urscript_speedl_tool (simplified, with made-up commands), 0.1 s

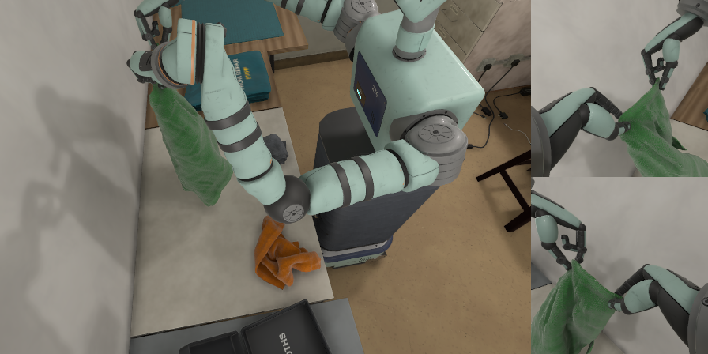R -242 357 528, -9 89 -44, -90 -26 -35, 0, tips 12 32 105, 14 44 106, 5 38 53. L -224 357 425, -22 90 36, 93 31 -21, 0, tips 13 -33 103, 14 -45 104, 6 -38 53. Base. Camera 1648, -4 86 51, 100 5 0

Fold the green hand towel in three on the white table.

right: speedl(in_tool([0.000, 0.000, 0.000, 0.00, 0.00, 0.00]), a=5)
right: rq_move(255)
right: set_thumb([0.000, 0.000, 0.000])
right: set_index([0.000, 0.000, 0.000])
right: set_middle([0.000, 0.000, 0.000])
left: speedl(in_tool([0.000, 0.000, 0.000, 0.00, 0.00, 0.00]), a=5)
left: rq_move(253)
left: set_thumb([0.000, 0.000, 0.000])
left: set_index([0.000, 0.000, 0.000])
left: set_middle([0.000, 0.000, 0.000])
set_base([0.000, 0.000, 0.00])
